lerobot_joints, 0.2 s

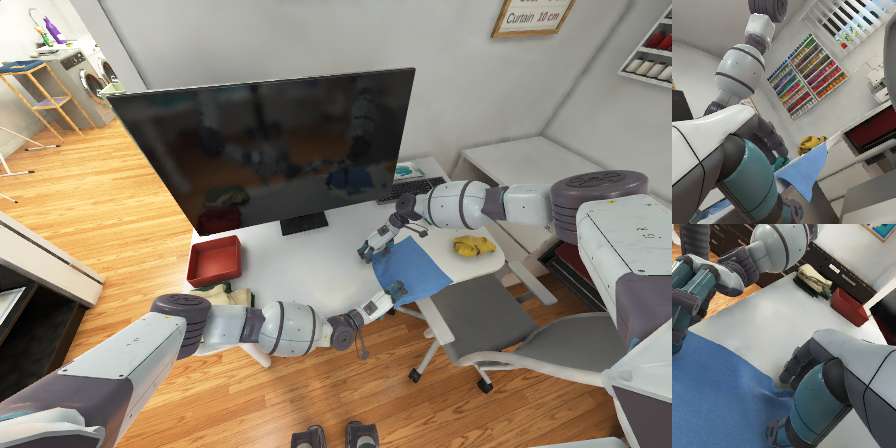R joints 80 42 -115 75 135 -48 -100, 610 -217 297, 0 0 -100, -26 97 0, 57, tips 22 20 153, 30 97 155, 6 97 154. L joints 48 19 -110 85 -93 -44 140, 435 -258 273, 43 -70 -57, -28 49 -82, 64, tips 21 -16 153, 30 -100 154, 6 -100 155. Torso joints 570. Base. Head -5 48. Camera 104 -7 1073, 67 -6 -74, -9 -100 0
{"right_j1.pos": 80.3, "right_j2.pos": 42.1, "right_j3.pos": -114.8, "right_j4.pos": 75.5, "right_j5.pos": 134.6, "right_j6.pos": -48.0, "right_j7.pos": -99.6, "right_grip.pos": 48, "right_thumb_x.pos": 21.6, "right_thumb_y.pos": 19.7, "right_thumb_z.pos": 153.2, "right_index_x.pos": 29.6, "right_index_y.pos": 96.6, "right_index_z.pos": 154.9, "right_middle_x.pos": 6.1, "right_middle_y.pos": 97.0, "right_middle_z.pos": 154.5, "left_j1.pos": 48.2, "left_j2.pos": 18.6, "left_j3.pos": -109.8, "left_j4.pos": 85.1, "left_j5.pos": -93.3, "left_j6.pos": -44.1, "left_j7.pos": 140.2, "left_grip.pos": 54, "left_thumb_x.pos": 20.8, "left_thumb_y.pos": -15.6, "left_thumb_z.pos": 153.2, "left_index_x.pos": 30.1, "left_index_y.pos": -99.9, "left_index_z.pos": 154.4, "left_middle_x.pos": 5.5, "left_middle_y.pos": -100.2, "left_middle_z.pos": 154.7, "t1.pos": 570.0, "forward.pos": 0.0, "left.pos": 0.0, "turn_left.pos": 0.0, "pan.pos": -5.0, "tilt.pos": 47.9}

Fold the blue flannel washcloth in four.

{"right_j1.pos": 79.9, "right_j2.pos": 41.9, "right_j3.pos": -114.6, "right_j4.pos": 75.0, "right_j5.pos": 134.6, "right_j6.pos": -48.0, "right_j7.pos": -99.8, "right_grip.pos": 48, "right_thumb_x.pos": 21.8, "right_thumb_y.pos": 19.7, "right_thumb_z.pos": 153.3, "right_index_x.pos": 29.6, "right_index_y.pos": 96.7, "right_index_z.pos": 155.3, "right_middle_x.pos": 6.0, "right_middle_y.pos": 97.3, "right_middle_z.pos": 154.7, "left_j1.pos": 47.9, "left_j2.pos": 17.1, "left_j3.pos": -109.2, "left_j4.pos": 84.0, "left_j5.pos": -92.6, "left_j6.pos": -43.6, "left_j7.pos": 139.6, "left_grip.pos": 54, "left_thumb_x.pos": 21.0, "left_thumb_y.pos": -15.3, "left_thumb_z.pos": 153.2, "left_index_x.pos": 30.1, "left_index_y.pos": -100.1, "left_index_z.pos": 154.4, "left_middle_x.pos": 5.5, "left_middle_y.pos": -100.3, "left_middle_z.pos": 154.7, "t1.pos": 570.0, "forward.pos": -0.1, "left.pos": 0.0, "turn_left.pos": 0.0, "pan.pos": -4.9, "tilt.pos": 47.9}
